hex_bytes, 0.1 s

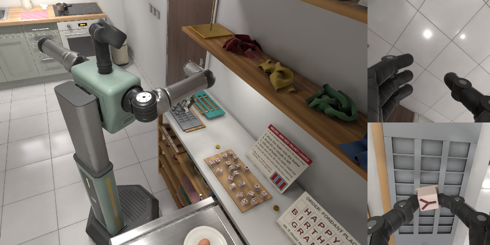R 79 994 1292, -6 100 -3, -82 -7 -56, 18, tips 0 -19 144, 23 89 140, 0 17 146, -23 89 140. L -727 1109 1555, -1 100 -1, -87 0 49, 40, tips 0 29 145, 23 -28 147, 0 -28 147, -23 -28 147. Base. Camera 1104, 4 66 75, 100 -6 0

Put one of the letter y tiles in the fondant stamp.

6D281F80C8087F48A0F96800800800800800800800800800800800800800800800800800800AED800800800800800800800800800800800800800800800
